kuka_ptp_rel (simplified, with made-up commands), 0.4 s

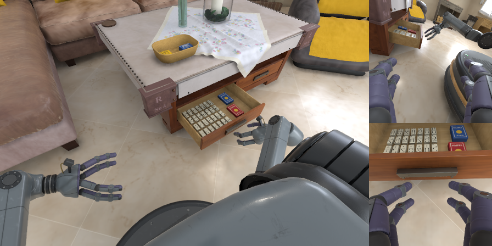R joints -7 -6 59 106 39 -76 29, 392 -622 46, 67 1 -75, 0 -100 -1, 84, tips 22 -52 176, 22 51 176, -22 51 176, -22 -51 176. L joints 1 23 -10 106 93 -92 30, 474 42 190, -22 -91 -34, -95 12 29, 151, tips 22 88 176, 22 -88 176, -22 -88 176, -22 88 176. Torso joints 115. Camera 114 -42 820, 53 -34 -78, -55 -84 0

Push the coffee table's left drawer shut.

R: PTP_REL {A1 2.36, A2 1.25, A3 -2.27, A4 -2.90, A5 -2.25, A6 1.71, A7 1.34}
R: GRIP(84.3)
